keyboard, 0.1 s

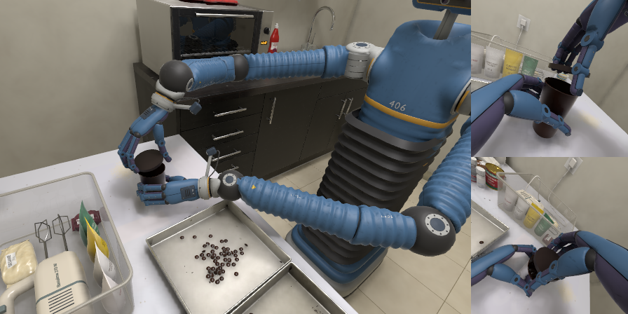R -184 429 565, 9 99 -8, -79 2 -61, 80, tips 15 2 145, 23 96 142, 6 98 142, -11 95 137. L -191 512 571, -75 37 55, 63 16 76, 70, tips 16 1 145, 23 -86 143, 6 -83 143, -11 -81 138. Camera 570, 6 57 82, 100 -10 0

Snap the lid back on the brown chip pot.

R> a1 f6 s1 l1 x15 L> x15
